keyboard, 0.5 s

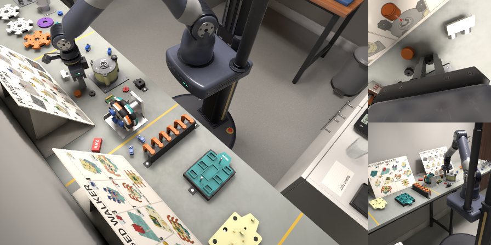R -367 784 677, 0 100 0, -46 0 89, 22. Base. Camera 1669, 5 84 54, 100 -6 0

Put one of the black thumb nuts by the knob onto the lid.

> r24 w1 q10 x22
